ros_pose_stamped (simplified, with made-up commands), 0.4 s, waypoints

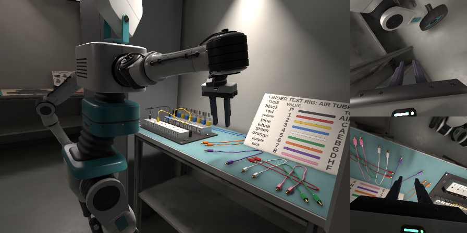R 398 -309 1010, 28 3 -96, -26 96 -5, 43. L 63 372 513, 49 -19 -85, -77 36 -52, 30. Base. Camera -250 -860 1207, 58 78 -21, 81 -59 5
right_pose: {position: {x: 0.3976, y: -0.3091, z: 1.0101}, orientation: {x: -0.133, y: 0.981, z: -0.004, w: 0.143}}
right_gripper: {position: 0.0435}
left_pose: {position: {x: 0.0634, y: 0.3723, z: 0.5130}, orientation: {x: -0.519, y: 0.811, z: -0.221, w: 0.159}}
left_gripper: {position: 0.0296}
base: {forward: 0.0000, left: 0.0000, turn_left: 0.000}

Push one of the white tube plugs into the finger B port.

right_pose: {position: {x: 0.3898, y: -0.4344, z: 0.9804}, orientation: {x: -0.080, y: 0.997, z: -0.007, w: 0.008}}
right_gripper: {position: 0.0465}
left_pose: {position: {x: 0.0635, y: 0.3723, z: 0.5128}, orientation: {x: -0.519, y: 0.810, z: -0.221, w: 0.159}}
